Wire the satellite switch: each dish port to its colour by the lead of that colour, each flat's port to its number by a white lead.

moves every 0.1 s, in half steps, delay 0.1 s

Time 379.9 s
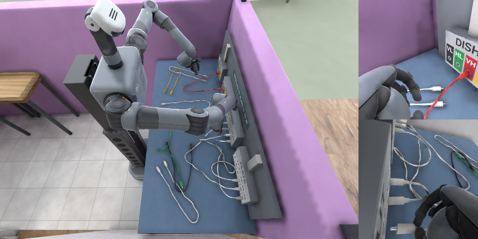C558 R554732377535593509455525414000t515536608i524551610m506545564r486543556e509635334 L525711487539591488489491401006t517469608i525438609m506456575r487459567e449619519

R502498498
R505496497
R509498498
R510502500
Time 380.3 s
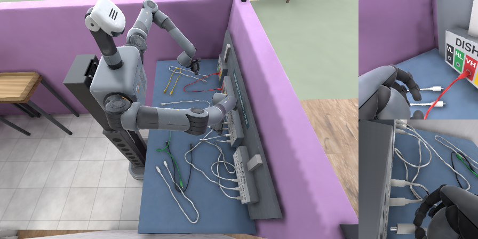C558 R555731377535593509455525414000t515536608i524551610m506545564r486543556e509635334 L525711487539591488489491401006t517469608i525438609m506456575r487459567e449619519

R510502502
R508502501
R506500501500500498500
R506498501499500496500t503510495i499490493
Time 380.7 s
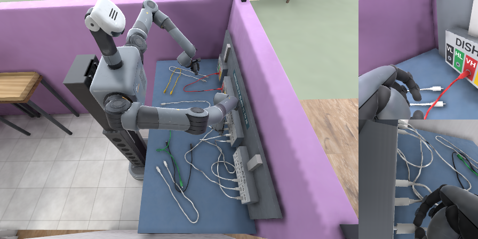C558 R556731377535593509455525414000t515536608i524551610m506545564r486543556e509635335 L525711487539591488489491401006t517469608i525438609m506456575r487459567e449619519

R506496499499500494500t504512494i499489492
R506494501499500494500t504513493i499488491
R508492501499502494500t504514492i499486490
R508494501t505516491i499485489
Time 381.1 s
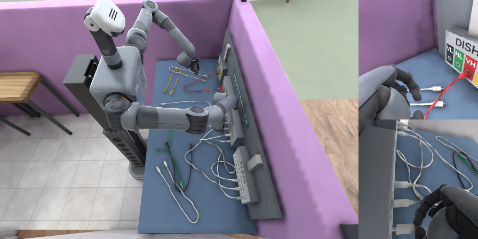C558 R556730377538592509456526414000t515537608i524552610m506545564r486543556e509634334 L524711487539591488489491401006t517469608i525438609m506456575r487459567e449619519

R508496501501500496500i499484488
hold
Rt505516491
hold
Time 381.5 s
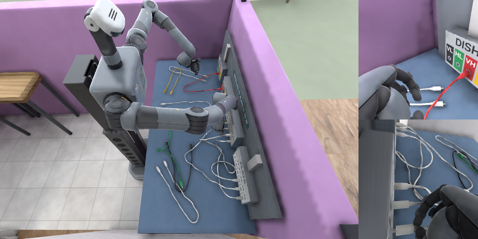C558 R557730376539592508455527415000t515537608i524552610m506545564r486543556e509634334 L524711487539591488489491401006t517469608i525438609m506456575r487459567e449619519

hold
R511498506
R513498508
R517500509
